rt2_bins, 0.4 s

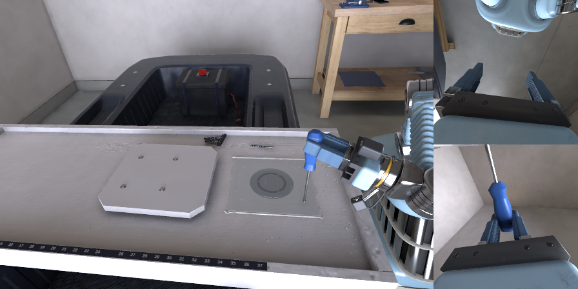R 447 -642 957, -39 -90 20, 92 -40 1, 29. L 311 -31 961, 0 0 -100, 0 100 0, 94. Camera 925 -758 1298, -80 -14 -59, -13 99 -7

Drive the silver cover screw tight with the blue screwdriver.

0 128 127 130 127 128 186 254 128 128 128 128 128 128 0
